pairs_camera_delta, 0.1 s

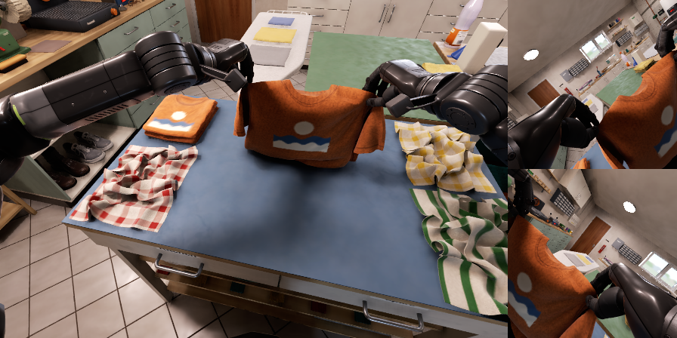R 257 -154 534, -10 19 98, -18 -97 17, 0, tips 16 44 122, 21 58 125, 4 57 124, -13 54 122, -28 55 109. L -20 -197 547, 26 23 94, -42 90 -11, 0, tips 15 -45 123, 21 -56 126, 4 -52 124, -12 -49 122, -28 -51 110. Base. Head 9 46. Camera 1396, -1 -67 -74

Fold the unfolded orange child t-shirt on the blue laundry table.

R: position x=-4 y=+29 z=+2 rotation rx=-1.8 ry=-0.4 rz=-0.9 thumb thumb_x=+1 thumb_y=+6 thumb_z=-3 index index_x=+0 index_y=-6 index_z=-2 middle middle_x=+0 middle_y=-2 middle_z=-1 ring ring_x=+0 ring_y=+0 ring_z=+0 little little_x=+0 little_y=+0 little_z=+0 | L: position x=-3 y=+31 z=+3 rotation rx=-1.6 ry=-0.1 rz=+1.5 grip=+1 thumb thumb_x=+1 thumb_y=-9 thumb_z=-3 index index_x=-1 index_y=+9 index_z=-3 middle middle_x=+0 middle_y=+0 middle_z=+0 ring ring_x=+0 ring_y=+0 ring_z=+0 | head pan=-0.1 tilt=+0.0
